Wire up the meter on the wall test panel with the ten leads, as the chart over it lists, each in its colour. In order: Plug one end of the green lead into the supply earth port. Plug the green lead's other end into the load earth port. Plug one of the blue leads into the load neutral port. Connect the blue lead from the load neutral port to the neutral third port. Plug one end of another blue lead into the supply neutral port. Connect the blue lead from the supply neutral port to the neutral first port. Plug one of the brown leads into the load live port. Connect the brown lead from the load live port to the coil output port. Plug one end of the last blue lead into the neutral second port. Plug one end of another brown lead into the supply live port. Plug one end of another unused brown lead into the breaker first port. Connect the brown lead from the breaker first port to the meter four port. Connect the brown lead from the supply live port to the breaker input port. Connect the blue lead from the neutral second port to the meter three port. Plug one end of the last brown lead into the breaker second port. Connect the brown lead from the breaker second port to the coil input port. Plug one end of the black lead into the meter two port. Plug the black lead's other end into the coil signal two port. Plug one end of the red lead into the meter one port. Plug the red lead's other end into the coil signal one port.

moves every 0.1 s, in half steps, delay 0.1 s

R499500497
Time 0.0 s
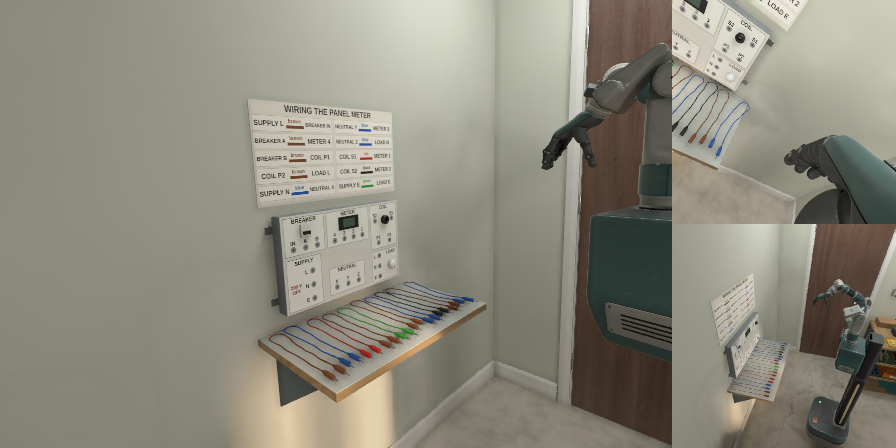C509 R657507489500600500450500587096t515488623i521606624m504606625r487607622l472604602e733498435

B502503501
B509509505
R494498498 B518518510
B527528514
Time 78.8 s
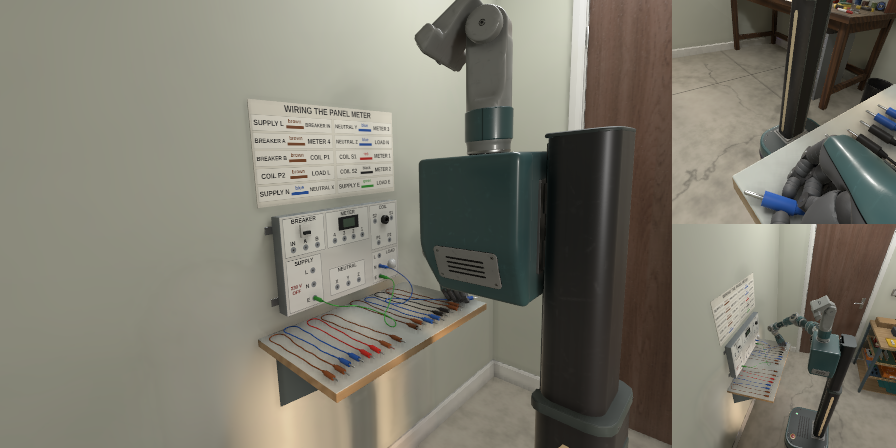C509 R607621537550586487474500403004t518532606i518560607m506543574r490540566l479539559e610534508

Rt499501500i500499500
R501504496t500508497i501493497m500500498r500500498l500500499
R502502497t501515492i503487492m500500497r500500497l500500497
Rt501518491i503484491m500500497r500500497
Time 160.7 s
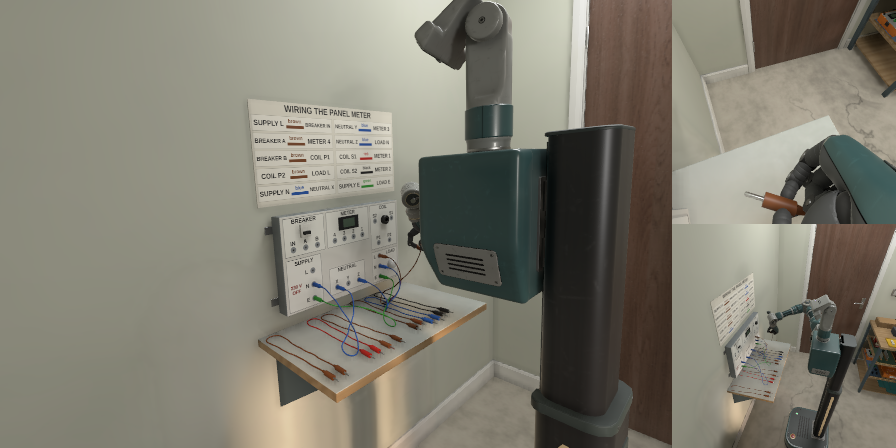C509 R564575546464585538592539501001t518535606i519556608m507546562r489544556l478542551e632507501

R471494533511450498500t502514493i501487492
R472496532512454500500t503517491i500485490
R475496527511460502500t504519489i503483489
R479498525509466501500t504521487i503481487
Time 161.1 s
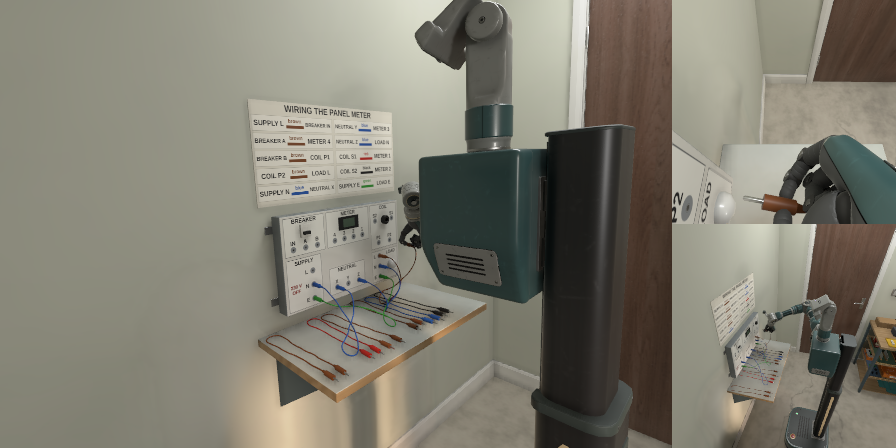C509 R557573554452583529585536537001t517535606i520556608m507546562r489544556l478542551e633507501

R485498519507474500500t504520488
R487498513504482501500t502516491i503485491m500500499r500500499l500500499e500496500
R494498506503490502500t502511494i502489494e504494498
hold
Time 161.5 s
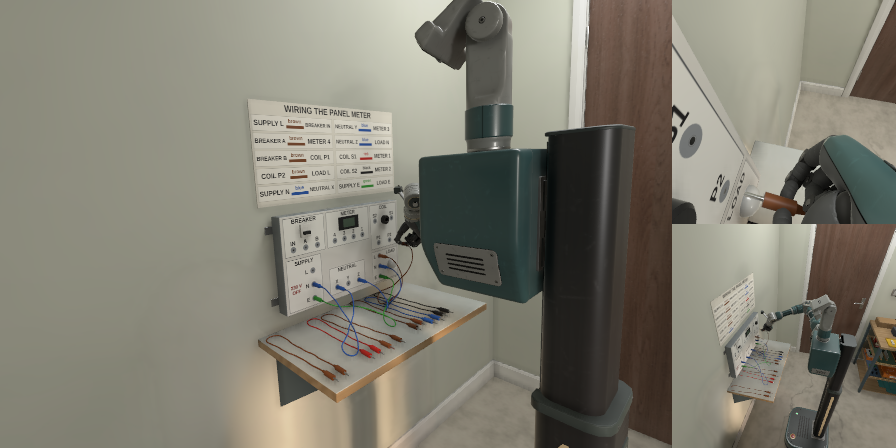C509 R553573558447582522576534556001t518535606i519556608m507546562r489544556l478542550e633508501

Rm500500501l501500501
hold
hold
R496498499496504495500
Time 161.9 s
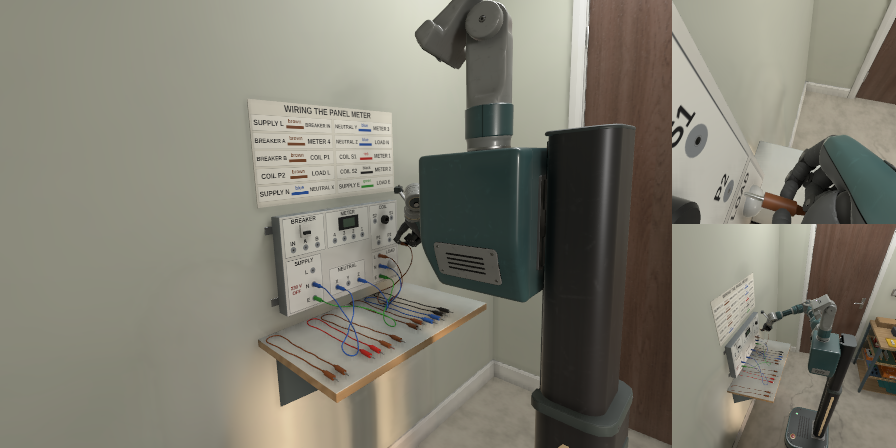C509 R552573559446581522574535557002t518534606i519556608m507546562r490543555l478542550e633507501

R491498503493506493500
R488498504491506492500
R489498502491506492500
hold
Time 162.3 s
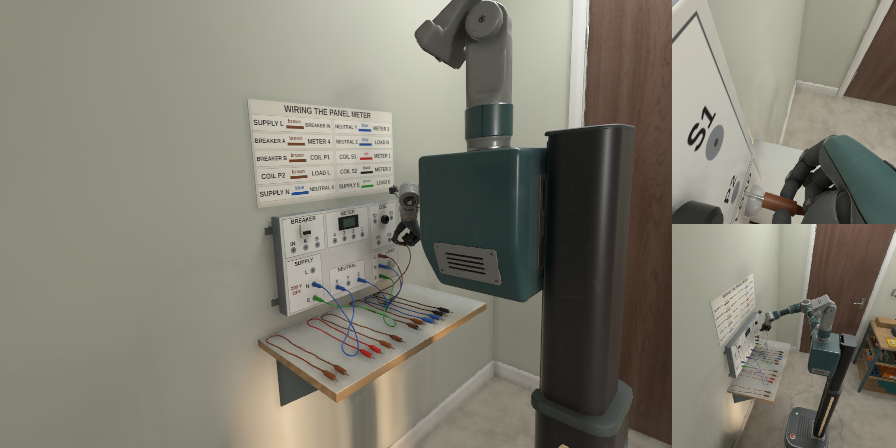C509 R551573560451585519578533552002t518534606i519556608m507546563r490543555l478542550e629506503

hold
R501498498500500500500
hold
hold
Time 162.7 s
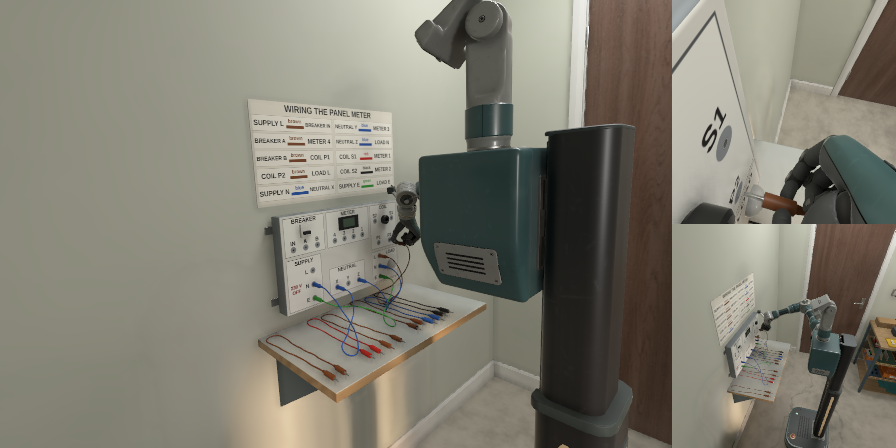C509 R551573560452586519579533551002t518534606i519556608m507546563r490543555l478542550e627505504

hold
hold
R501496496
hold
hold
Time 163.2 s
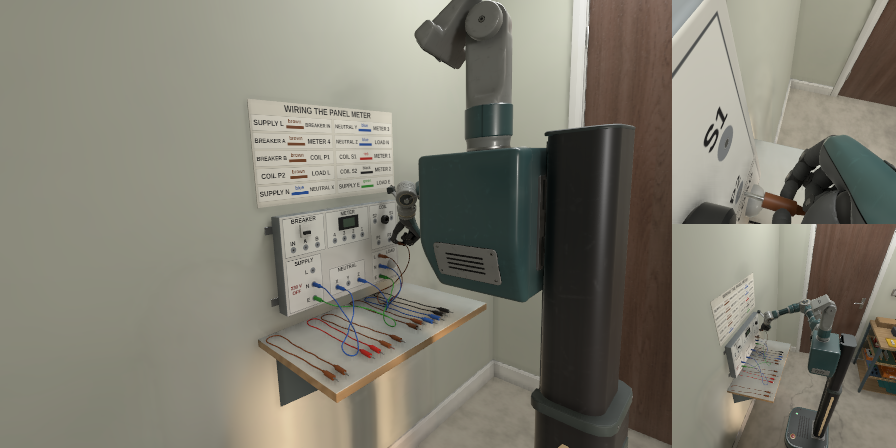C509 R551573560452586518579533551002t518534606i519556608m507546563r490543555l478542550e626505504

R498498496
hold
hold
R501498498
R500498500500498500500
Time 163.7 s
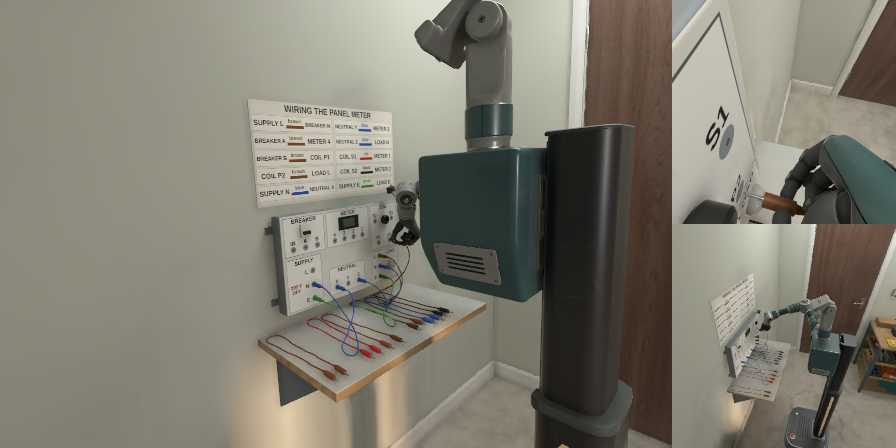C509 R550573560452586518579533551002t518534606i519556608m507546563r490543555l478542550e626505504

R498498503
R495498504
R493496503
R496494502502500501500
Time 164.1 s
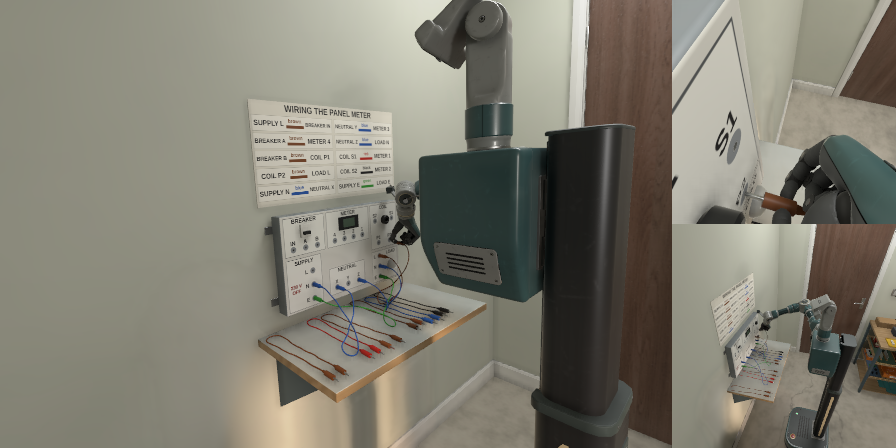C509 R550573561452586518579533552002t518534606i519556608m507546563r490543555l478542550e626505504

R498492503506502506500
R497492505511504509500
R493494507517506514500
R487496508522508517500t503515492i503487492
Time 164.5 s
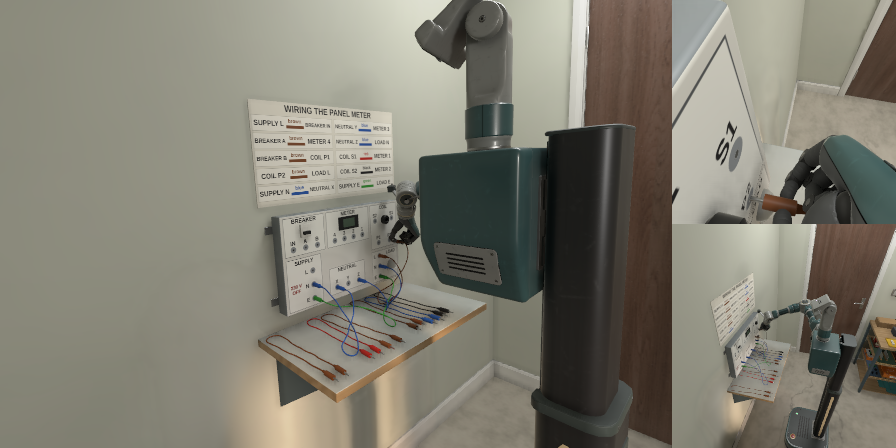C509 R549572563448582523578534552002t517534606i519556608m507546563r490543555l478542550e627505504

R487496508517506514500t502517490i503484490
R488496507t503519489i504483489
R487494508t504521487i505481487
R485494509502500501500t505523485i505479485
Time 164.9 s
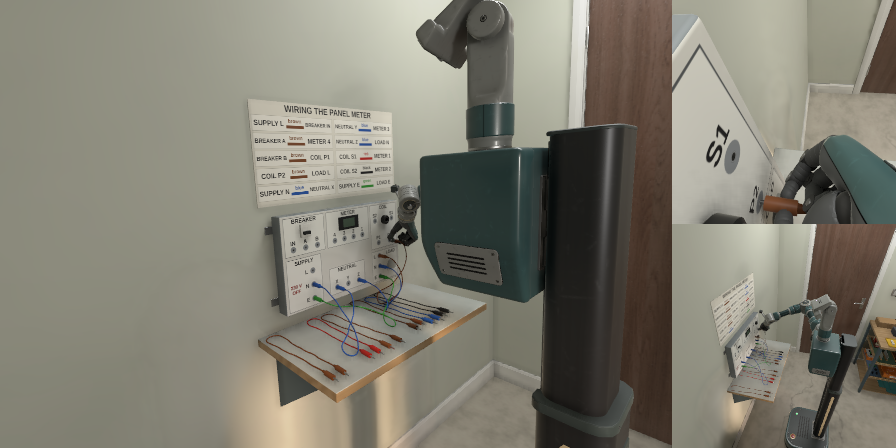C509 R547572564443576532577535553001t516535606i519556608m507546563r490543555l478542550e628507503

R483494511t505524484i505478484
R483494511
R483494511
R481494514
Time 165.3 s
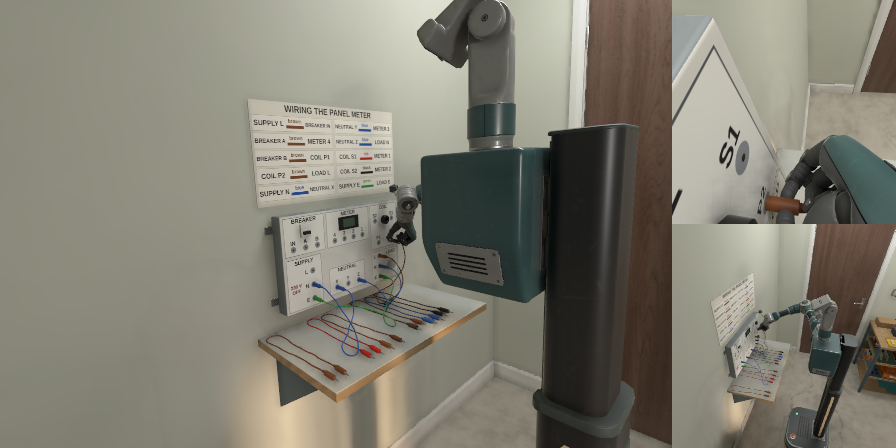C509 R546572566443576533578535552000t515536606i519556608m507546563r490543555l478542550e626507504

R479494517
R478494519
hold
hold
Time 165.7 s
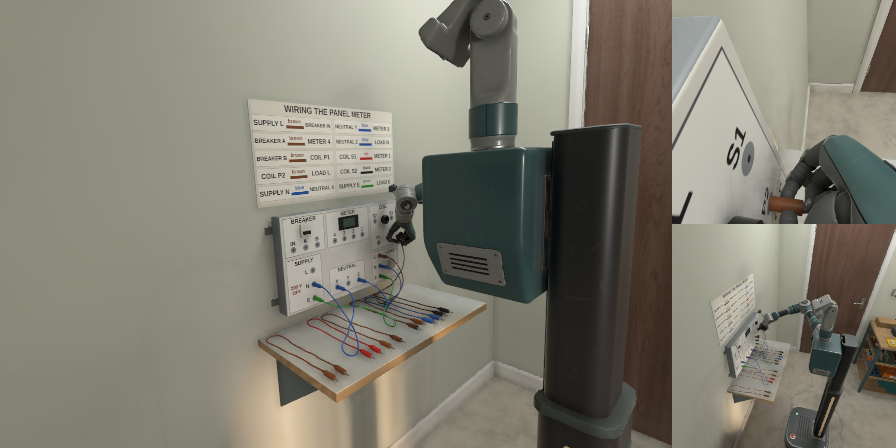C509 R546572566444576533578536552000t512536605i519557608m507546563r490543555l478542550e625507505

R494498506
R505498496
R503498495
R501498496
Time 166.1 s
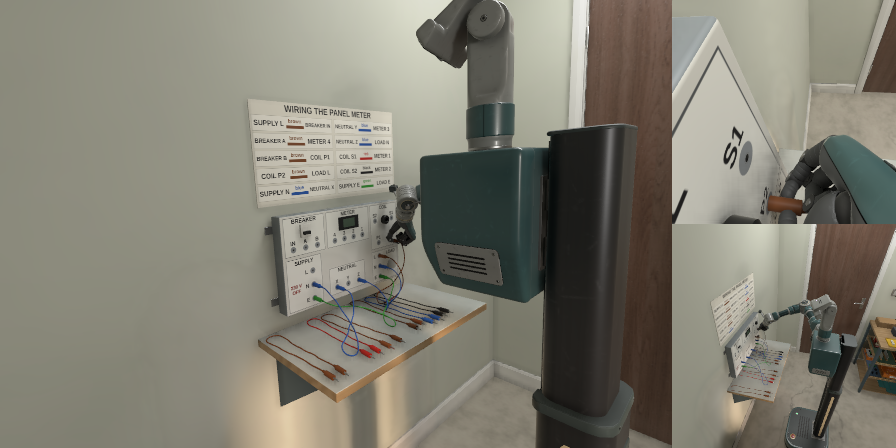C509 R546572566443575533577536553000t513536605i519556608m507546563r490543555l478542550e626507504

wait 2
R498498499t507521487i505480485m500499501r500499501
R498498499500500500500t505510496i502490493m500499505r500500503l501498504
Rt505498501i500504499m500498508r500497507l501498507
R502498497t504498501i500503500m500500506r500497509l501498505
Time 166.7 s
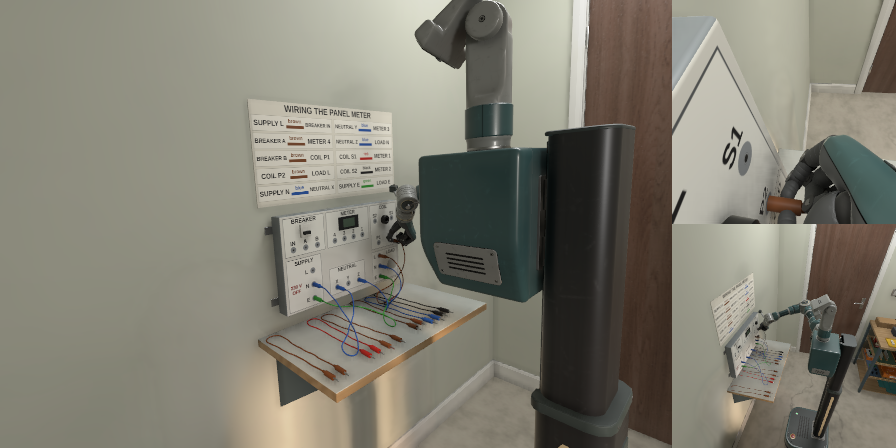C509 R546572566443575533577536553000t514536606i519556608m507545564r490543557l478541551e627507504

R506492494t504493501i499509500m500500504r500498508
R511486491498502499500t501486500i498514500m499500504r500500506l500500502
R517480482497506498500t500483500i498516500m499500505l500500502
R523480472492512497500t498489501i498510500m500500503r500500501
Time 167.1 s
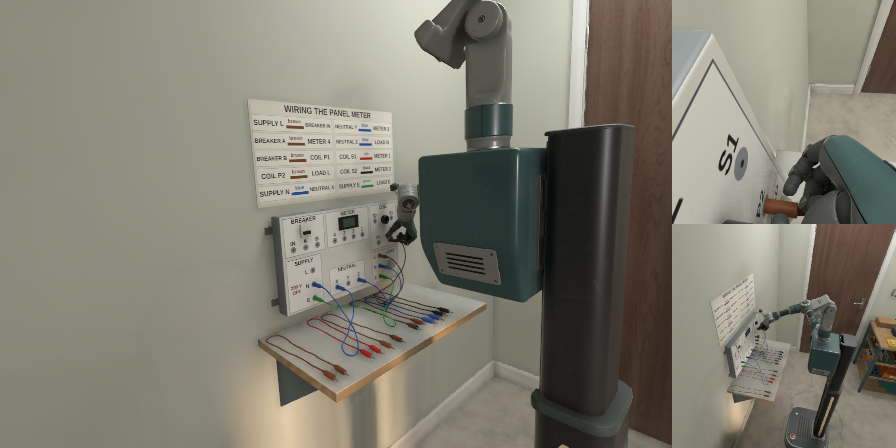C509 R547570565443576533578536552013t518528607i517566608m506544571r490540566l479539557e628507503

R526484460486520496500t498496500i499504500r500500499l500500501e509486494
R527492448480528494500t499500499
R525500440476536496500
R525508433472540499500
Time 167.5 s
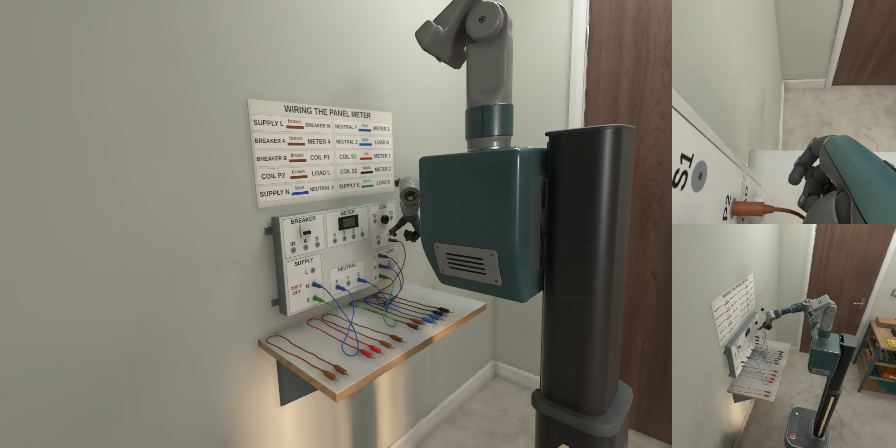C509 R553567558451580534585537536028t516517607i516576608m506544574r490540567l478539559e630505502

R521512428473542501500
R518516426474544502500
R513524422475546505500
R506530422478548507500
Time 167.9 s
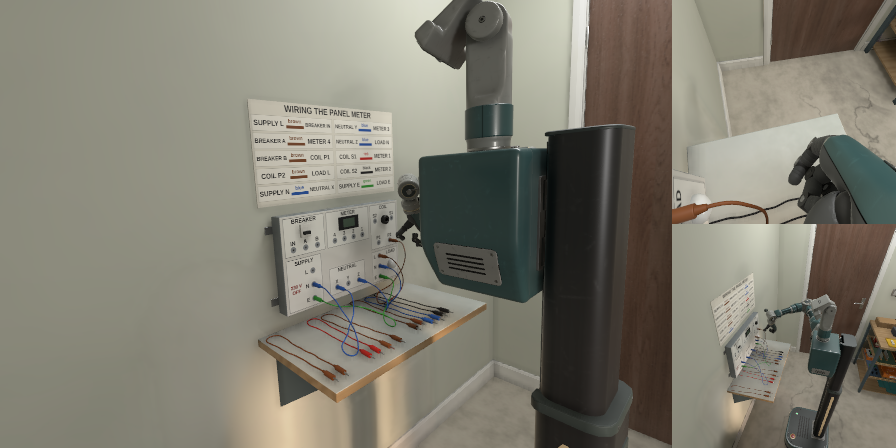C509 R559570543460586532591542501028t516518606i516576608m506544574r490540567l478539559e630505502

R501534422483548508500
R497540421484548506500
R496546423487550506500e492508504
R493552426489550502500e486508507
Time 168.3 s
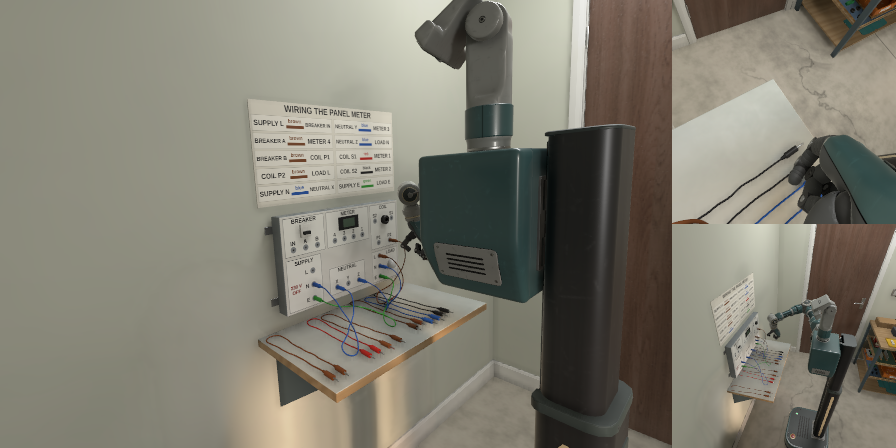C509 R560577527467588534582545463028t516518606i516576608m506544574r490540567l478539559e630507502

R491556430487548498500e475512512
R490558436484548495500
R490560446482546491500
R494562455479544488500
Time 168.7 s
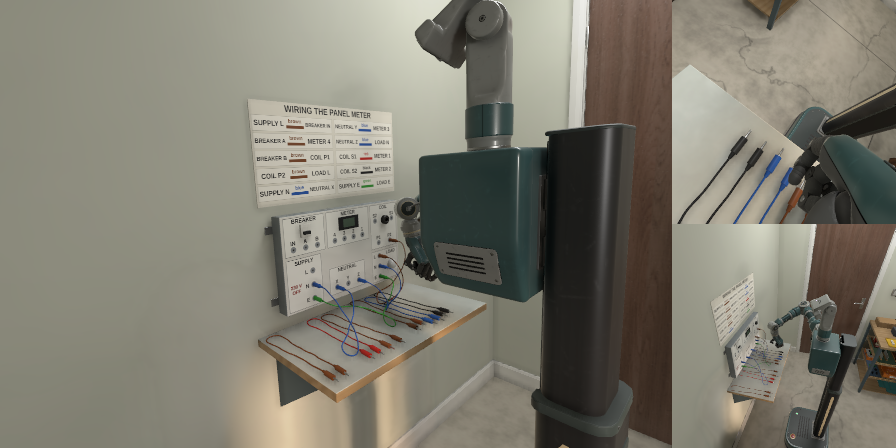C509 R559590512481591536563539433028t516518606i516576608m506544574r490540567l478539559e625510505

R494558465475540491500
R496554473472536491500
R497548483471532493500
R497540491473528494500
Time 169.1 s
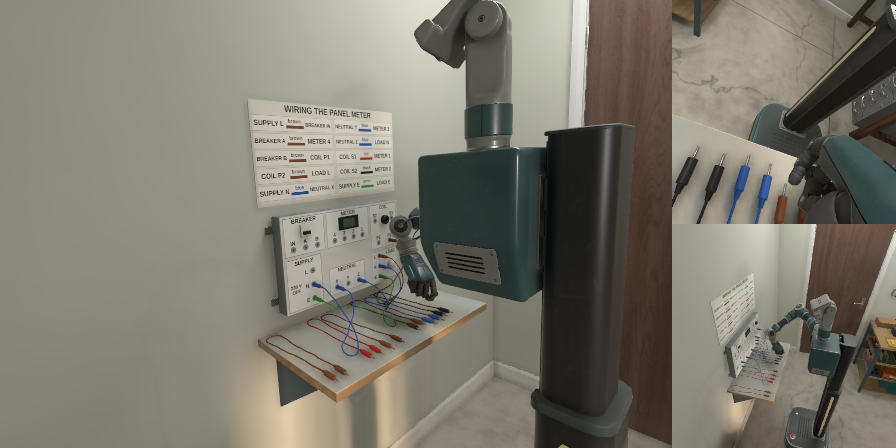C509 R558603504498598522541521411028t516518606i516576608m506544574r490540567l478539559e617515508

R499530494474520495500
R501522496479514498500
R499512497488508500500
hold
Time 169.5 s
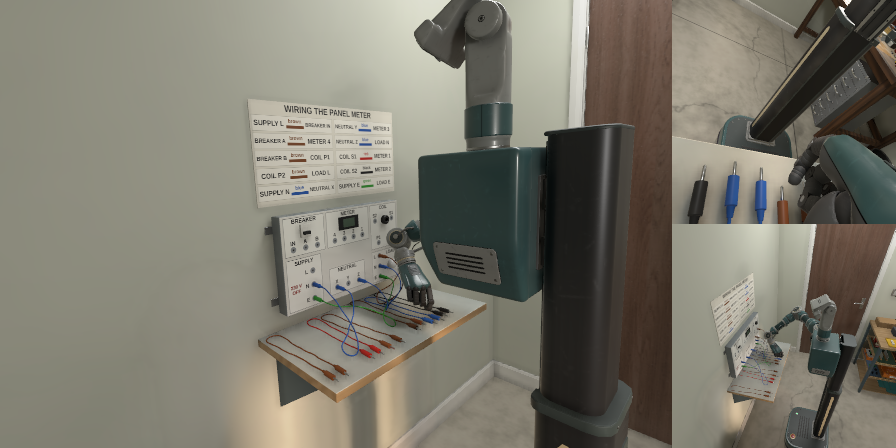C509 R558610502504600503525502403028t516518606i516576608m506544574r490540567l478539559e614521509

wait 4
R501500498
hold
hold
hold
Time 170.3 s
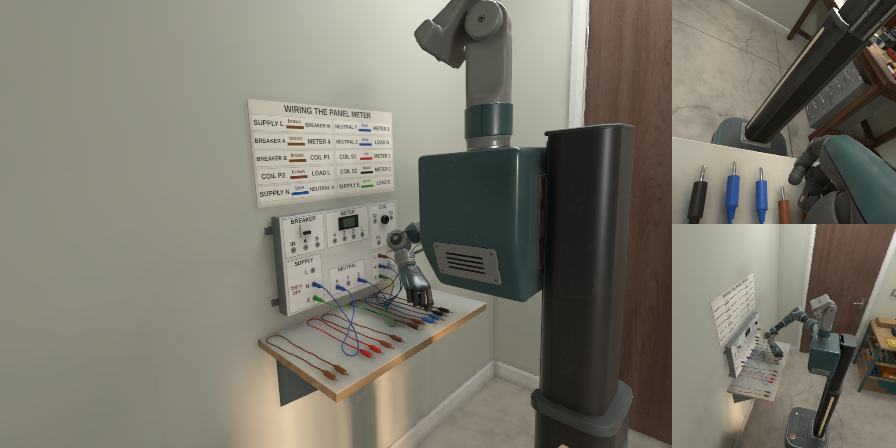C509 R558611502505600501524500403028t516518606i516576608m506544574r490540567l478539559e613521509

R505508492500498500500
R512518486
R517522482500498500500
R518522480
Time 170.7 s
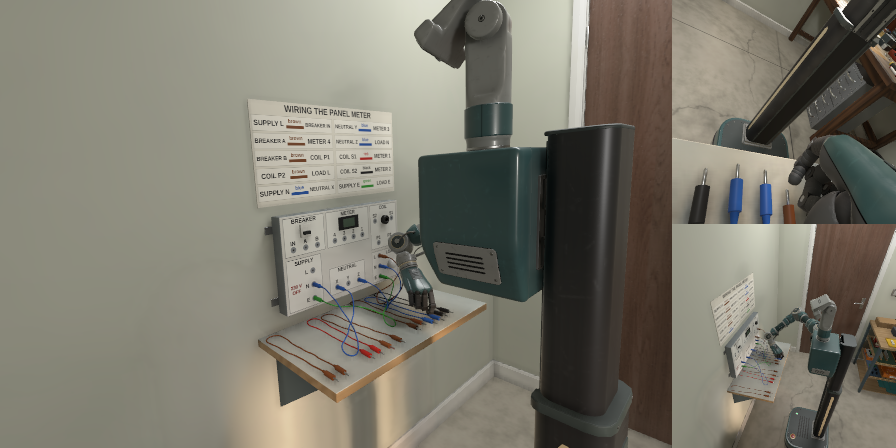C509 R560614501504600501525500403028t516518606i516576608m506544574r490540567l478539559e614522509

R513522484501498498500
R507520490
R503518495500498500500e492504502
R501516498
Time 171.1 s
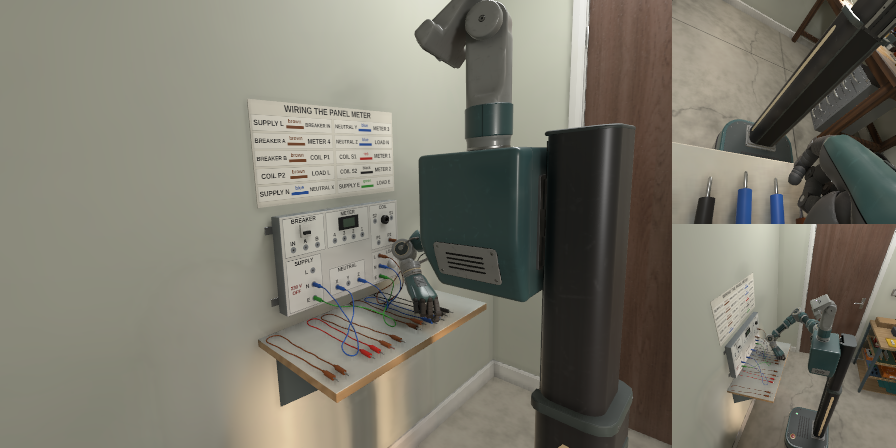C509 R562619498505600501527500404028t516518606i516576608m506544574r490540567l478539559e614524508

R497510501502490501500
R499506502500480500500
R497502505500476500500
R495500508500478500500
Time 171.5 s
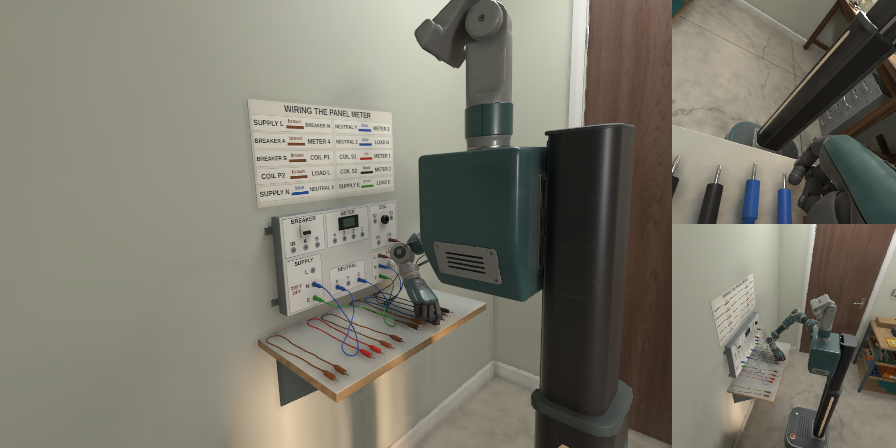C509 R562621499505600502536500407028t516518606i516576608m506544574r490540567l478539559e611525509

R490500515500486500500
R484500521
R483498522
R483498522
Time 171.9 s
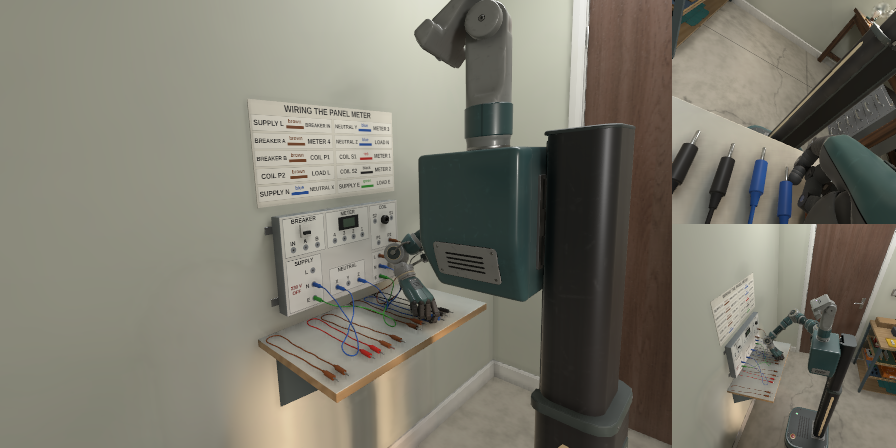C509 R560621503504600502544500410028t516518606i516576608m506544574r490540567l478539559e607525510

R484498521
R486496517502502501500t500502500i500497500
R492484509502512501500t501508500i501492500
R500472500501524498500t500507500i500498499
